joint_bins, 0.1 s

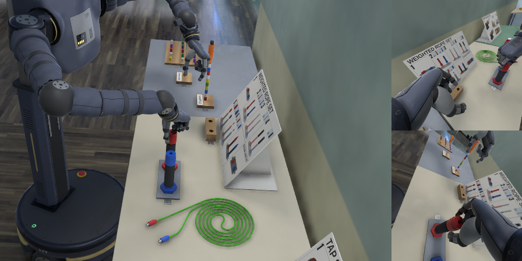R joints 82 43 -98 94 109 -47 -44, 517 -108 155, 0 -1 -100, 10 99 -1, 26, tips 15 18 124, 15 76 126, 7 43 74, -10 40 66, -21 39 59. L joints 85 72 -95 123 71 -38 58, 481 181 244, -8 -47 -88, -99 17 -1, 32, tips 14 -14 124, 15 -79 126, 6 -43 74, -10 -40 66, -22 -39 60. Torso joints 723. Base. Camera 930 -1209 1024, -23 78 -58, 93 34 9

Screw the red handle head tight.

125 117 134 111 138 101 88 71 128 128 128 128 128 128 128 128 128 128 128 128 128 128 128 128 128 128 128 128 128 128 84 128 128 128 128 128 128 128 128 128 128 128 128 128 128 128 128 128 128 128
